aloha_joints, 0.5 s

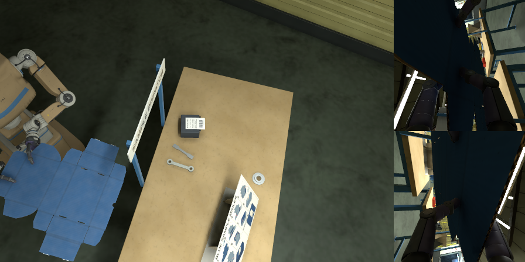R joints 47 56 -64 126 31 -25 45, 532 -203 1044, 88 42 23, -23 -4 97, 0, tips 0 -5 145, 0 7 146. L joints 55 6 -78 104 43 -39 15, 517 -85 1039, 82 -54 18, 24 4 -97, 0, tips 0 6 145, 0 -7 146. Torso joints 381. Base. Camera 1417 -67 2525, -24 38 -89, 78 63 6
[0.961, 0.097, -1.367, 1.813, 0.747, -0.678, 0.262, 0.00, 0.000, 0.006, 0.145, 0.000, -0.007, 0.146, 0.812, 0.984, -1.126, 2.195, 0.543, -0.438, 0.785, 0.00, 0.000, -0.005, 0.145, 0.000, 0.007, 0.146, 0.381, 0.000, 0.000, 0.000]

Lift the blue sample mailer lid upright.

[0.961, 0.098, -1.368, 1.814, 0.747, -0.678, 0.259, 0.00, 0.000, -0.017, 0.132, 0.000, 0.034, 0.113, 0.809, 0.983, -1.125, 2.193, 0.548, -0.433, 0.783, 0.00, 0.000, 0.018, 0.131, 0.000, -0.034, 0.113, 0.381, -0.054, 0.109, -0.002]
